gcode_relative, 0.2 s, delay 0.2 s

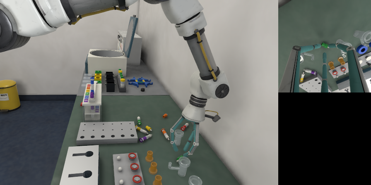R 63 -755 48, -9 13 -99, -56 81 16, 32, tips 0 -23 200, 19 11 200, -20 11 200. Base. Camera -460 -444 541, 89 -19 -40, -18 -98 8

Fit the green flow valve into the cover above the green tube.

G91 G1 X-0.4 Y-0.4 Z-8.6 A0.0 B0.0 C0.0 S32.4
